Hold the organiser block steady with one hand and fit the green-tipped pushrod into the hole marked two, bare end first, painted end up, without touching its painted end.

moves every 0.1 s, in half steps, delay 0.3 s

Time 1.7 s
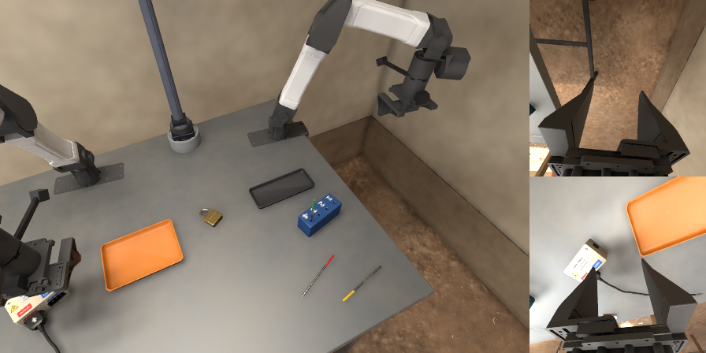C550 R388650317501600502596499529075 L591650437501600501595498532075

hold
R517500500496492493500 L490500482494486500500
R545500496490478485500 L474502455487462499494
R579502498483462475500 L453504422480436500500
R618502505477444467500 L430508388473412505495
R647496514472430460500 L411504362472398509500
R666488521469420457500 L402498348471388513495
R676476519467416454500 L399492342472384520500
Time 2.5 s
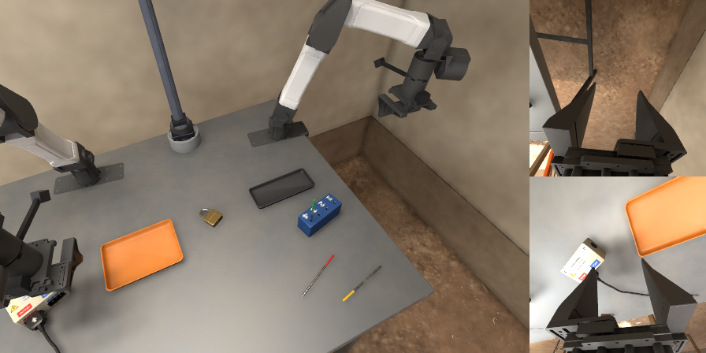C550 R392651317504600501594496535075 L588651433500600499590500543064

R683464515462414453500 L398490341475384526495
R684470513465412453500 L398488341478384532500
R684486519468412455500 L399486342481386537495
R684492522469412457500 L401484344484386540500
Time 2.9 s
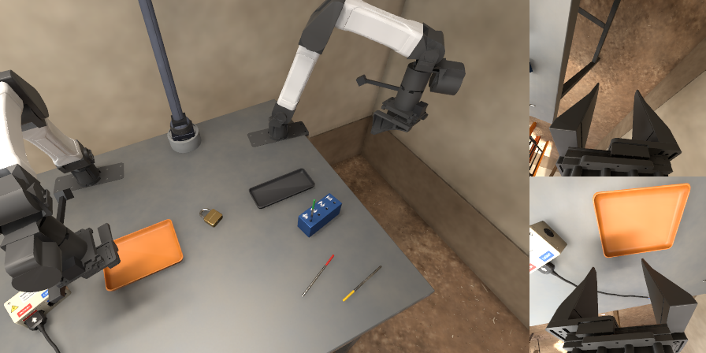C550 R411652321518598495578489562075 L576652417497599490569509572059

R687492522469410457500 L403482344488388544496
R691492523468410455500 L405484345491388547500
R691494526468410455500 L408486345495390551500
R690496530467410454500 L409496349503392555500
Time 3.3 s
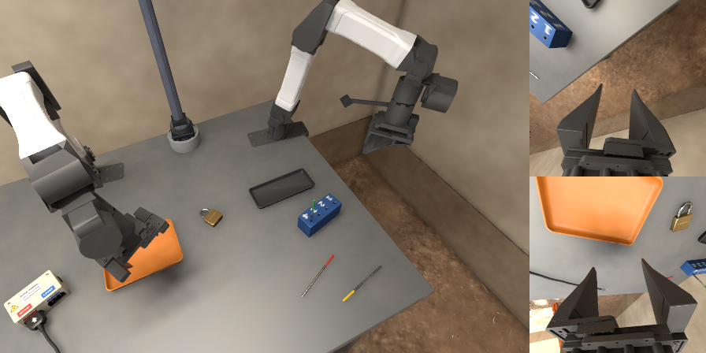C550 R434650325536593494547487588075 L562652397489597480529522593049

R687496533465410453500 L411512353510396559500
R687498536464410448500 L412522363515406559500
R686504537464410448500 L414530376518418556500
R683516540465412447500 L424534400519434549500
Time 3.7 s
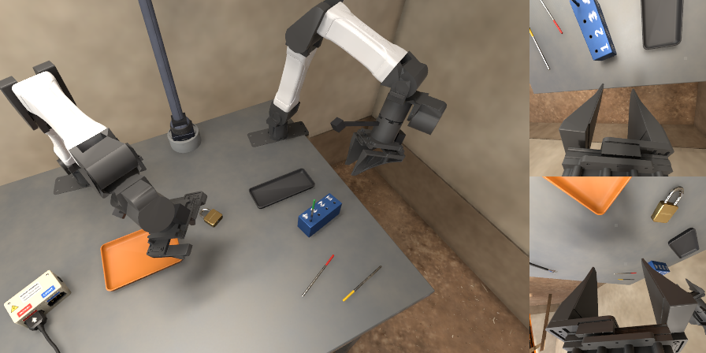C550 R461650331554584501503496600075 L547652375478594473477522595045

R679526542466414448500 L436534428518452539500
R666536540469420451500 L455526454513470527500
R647544541474430455500 L473518477507484518500
R620546534479442464500 L484514490505492513500
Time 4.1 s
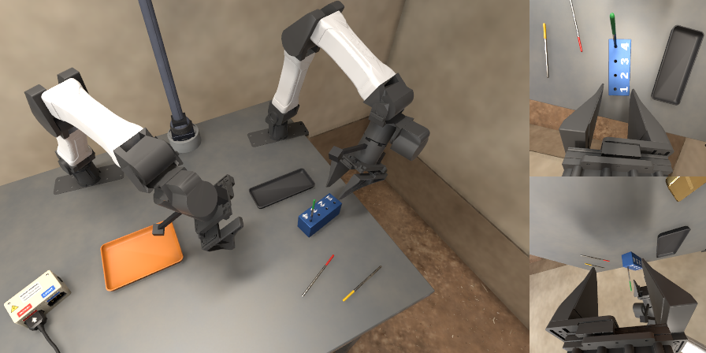C550 R481651336566574512471511595075 L535654361469590471448509585045

R590540528485456472500 L491512497503496508500
R564528517490470482500
R543516510494482489500
R528506505497490492500
